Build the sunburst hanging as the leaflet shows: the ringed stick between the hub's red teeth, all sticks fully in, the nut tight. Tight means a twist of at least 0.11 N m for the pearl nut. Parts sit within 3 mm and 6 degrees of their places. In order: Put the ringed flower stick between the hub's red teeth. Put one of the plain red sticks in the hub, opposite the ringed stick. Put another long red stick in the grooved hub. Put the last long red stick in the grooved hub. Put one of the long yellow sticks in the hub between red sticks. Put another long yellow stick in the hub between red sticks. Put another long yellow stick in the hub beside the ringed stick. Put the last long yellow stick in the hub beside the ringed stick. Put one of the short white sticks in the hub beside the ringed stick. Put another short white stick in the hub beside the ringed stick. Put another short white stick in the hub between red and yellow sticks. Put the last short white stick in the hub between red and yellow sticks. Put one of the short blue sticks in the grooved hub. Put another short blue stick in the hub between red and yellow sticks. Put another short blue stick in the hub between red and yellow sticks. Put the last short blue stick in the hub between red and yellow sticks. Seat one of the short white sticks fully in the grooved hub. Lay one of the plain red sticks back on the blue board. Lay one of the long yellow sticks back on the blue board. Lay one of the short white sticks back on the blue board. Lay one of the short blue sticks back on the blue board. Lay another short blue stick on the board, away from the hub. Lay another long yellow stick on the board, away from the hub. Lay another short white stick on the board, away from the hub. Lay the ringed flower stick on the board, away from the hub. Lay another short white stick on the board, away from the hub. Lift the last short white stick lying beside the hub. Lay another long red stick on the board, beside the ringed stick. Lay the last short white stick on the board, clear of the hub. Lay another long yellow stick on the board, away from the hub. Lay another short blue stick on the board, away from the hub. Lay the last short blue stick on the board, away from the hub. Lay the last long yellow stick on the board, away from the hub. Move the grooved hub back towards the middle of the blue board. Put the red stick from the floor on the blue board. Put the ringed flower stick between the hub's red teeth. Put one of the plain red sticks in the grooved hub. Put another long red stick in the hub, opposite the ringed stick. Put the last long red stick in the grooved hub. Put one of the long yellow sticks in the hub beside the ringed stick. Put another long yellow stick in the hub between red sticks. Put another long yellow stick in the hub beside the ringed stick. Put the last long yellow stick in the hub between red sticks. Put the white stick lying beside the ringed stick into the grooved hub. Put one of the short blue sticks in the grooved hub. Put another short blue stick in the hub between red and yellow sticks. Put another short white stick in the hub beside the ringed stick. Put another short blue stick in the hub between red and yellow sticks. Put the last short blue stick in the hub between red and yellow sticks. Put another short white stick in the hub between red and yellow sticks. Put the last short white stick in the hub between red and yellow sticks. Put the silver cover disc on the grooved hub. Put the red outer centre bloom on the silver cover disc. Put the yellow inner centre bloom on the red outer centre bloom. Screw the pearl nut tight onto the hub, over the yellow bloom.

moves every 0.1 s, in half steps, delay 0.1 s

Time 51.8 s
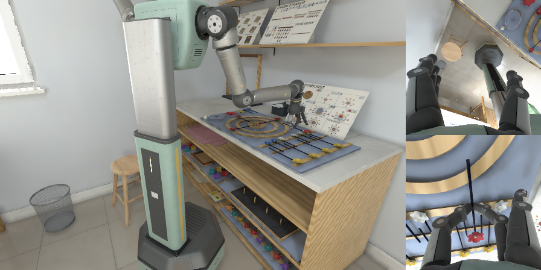C522 R626609550510599505587488548000t500489644i523583644m500507646r477584643e541560504 L446498639500600500585500447126t500576645i523426647m500426647r477426647e378424609

R392510557
R411514545
R429516536
R454514521
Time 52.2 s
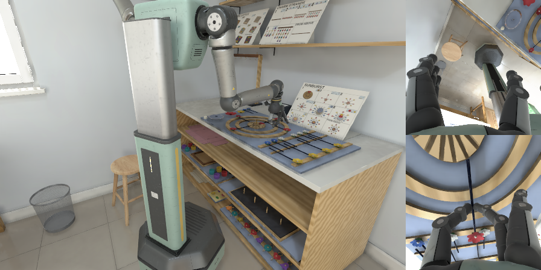C522 R607612560510599505587489548000t500489644i523583644m500507646r477584643e530563500 L446498639500600500585500447126t500576645i523426647m500426647r477426647e378424609

R476510510
R490506503
hold
hold
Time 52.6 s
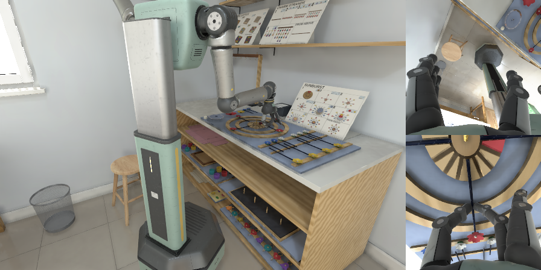C522 R602614562510599505587489548000t500489644i523583644m500507646r477584643e529563499 L446498639500600500585500447126t500576645i523426647m500426647r477426647e378424609

hold
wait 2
R504500498
hold
hold
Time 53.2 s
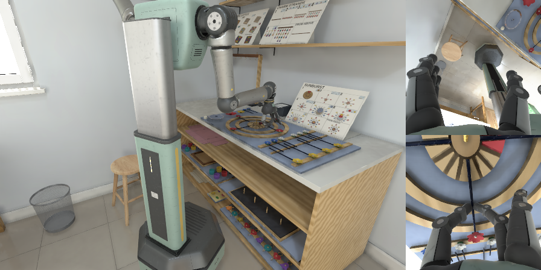C522 R602614562510599506587489549000t500489644i523583644m500507646r477584643e529563500 L446498639500600500585500447126t500576645i523426647m500426647r477426647e378424609

hold
R498508496
R496516497
R497518499
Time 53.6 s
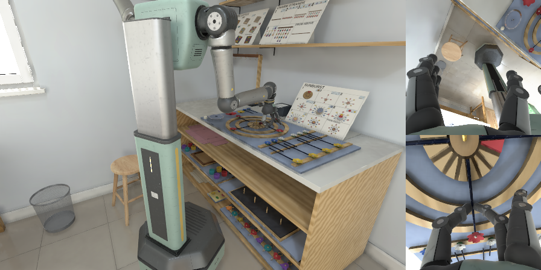C522 R602615562510599506587489549000t500489644i523583644m500507646r477584643e530563499 L446498639500600500585500447126t500576645i523426647m500426647r477426647e378424609

R499516498
R499512498
R499506498
R498502501
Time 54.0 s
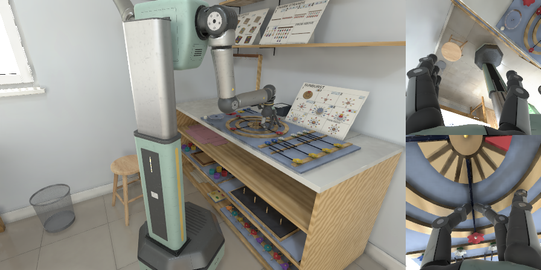C522 R602618562510599505587489549000t500489644i523583644m500507646r477584643e530563498 L446498639500600500585500447126t500576645i523426647m500426647r477426647e378424609

R497500504
hold
hold
hold
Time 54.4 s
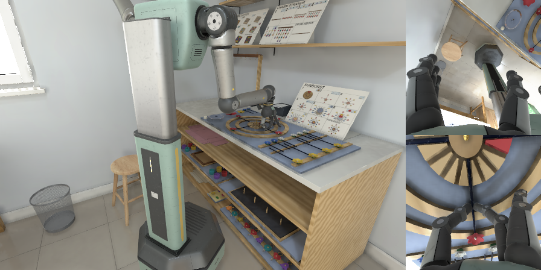C522 R602619563510599506587489549001t500489645i523582644m500507647r477583644e530563498 L446498639500600500585500447126t500576645i523426647m500426647r477426647e378424609

Rt500503499i500503498m500495498r500503498
Rt500501500i500501500m500499500r500501500
Rt500499500m500501500
hold
R499500498t500499500m500501500
Rt500498500m500501500
Rt500494500i500505497m500507500r500505497
Rt500493500i500511493m500509499r500511493
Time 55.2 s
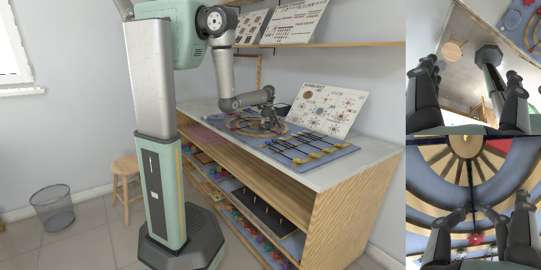C522 R602619563510599506587489549006t500486645i523584643m500510647r477585643e530563498 L446498639500600500585500447126t500576645i523426647m500426647r477426647e378424609

Ri500509494m500507500r500512491
Rt500498500i500511492r500508494
Ri500507495m500501500
Ri500505496r500511491
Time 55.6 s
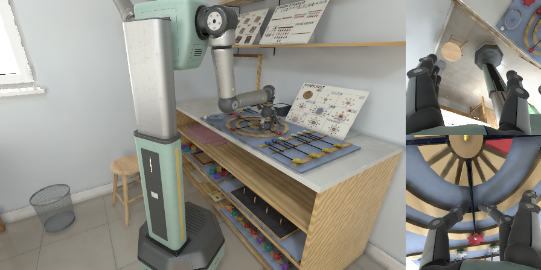C522 R602619563510599506587489549018t500481645i523596635m500517647r477593637e530563498 L446498639500600500585500447126t500576645i523426647m500426647r477426647e378424609

Ri500505496r500510492
Ri500506495
hold
hold
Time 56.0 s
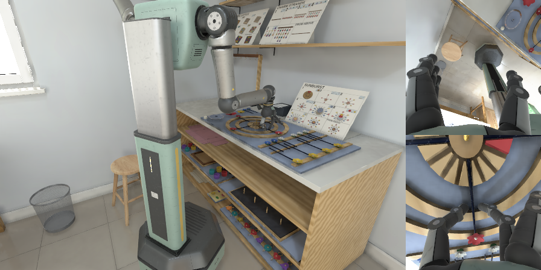C522 R602619563510599506587489549017t500481645i523601630m500517646r477602630e530563498 L446498639500600500585500447126t500576645i523426647m500426647r477426647e378424609

Re496500497
hold
hold
hold
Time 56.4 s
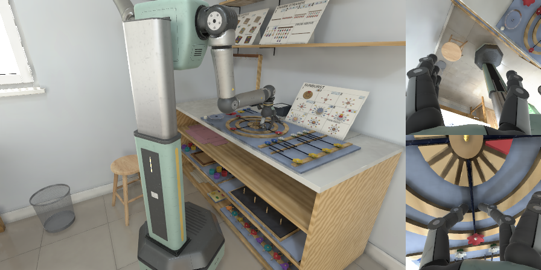C522 R602619563509599506587489549017t500481645i523602629m500517646r477602629e529563498 L446498639500600500585500447126t500576645i523426647m500426647r477426647e378424609

hold
Re508500507
hold
R501494497e510498511
R499486498e509498509
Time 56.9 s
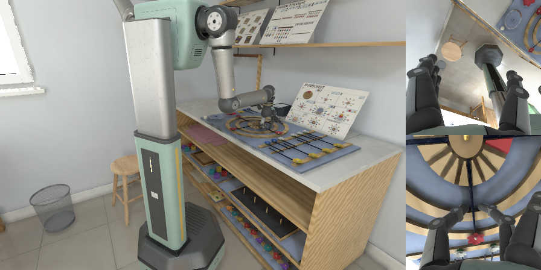C522 R602619563510599505587489549017t500481645i523602629m500517646r477602629e531563498 L446498639500600500585500447126t500576645i523426647m500426647r477426647e378424609

R500478496e508500498
R497472490e484502495
R497468477e515502472
R495470455
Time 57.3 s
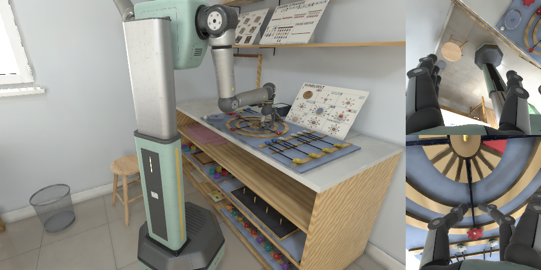C522 R602614562509599506587489548017t500481645i523602629m500517646r477603629e529563498 L446499639500600500585500447126t500576645i523426647m500426647r477426647e378424609

R491470420
R483480387
R488492378
R492498378
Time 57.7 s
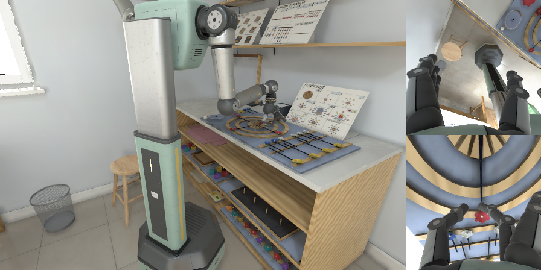C522 R600610545509599506587489549017t500481645i523602629m500517646r477603629e524564485 L446498639500600500585500447126t500576645i523426647m500426647r477426647e378424609

R490498378
R490500378
R491500377
R491500377
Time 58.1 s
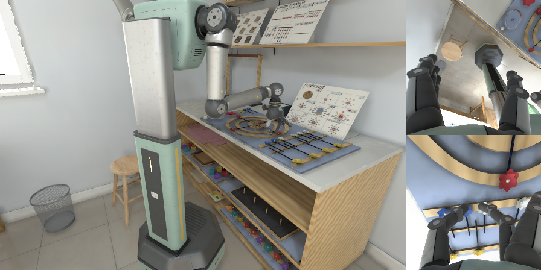C522 R598609518509599507587489549017t500481645i523602629m500517646r477603629e509563483 L446498639500600500585500447126t500576645i523426647m500426647r477426647e378424609

R490502378e465496511
R491506381
R492512392e492500520
R493518411e504500512
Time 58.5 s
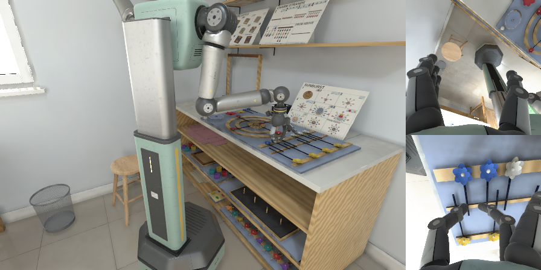C522 R596611492509599507587488549017t500481645i523602629m500517646r477603629e503562489 L446498639500600500585500447126t500576645i523426647m500426647r477426647e378424609

R496518435e511502504
R498514461e509502500
R499508480
hold
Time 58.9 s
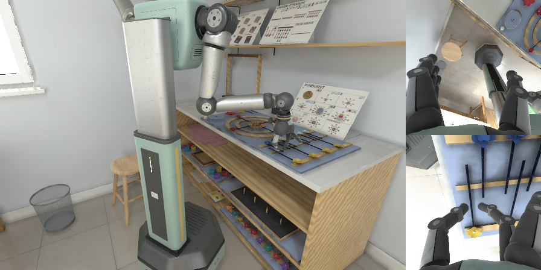C522 R595614480510599506587489549017t500481645i523602629m500517646r477603629e505563490 L446498639500600500585500447126t500576645i523426647m500426647r477426647e378424609

hold
hold
R501500497
Re505500488
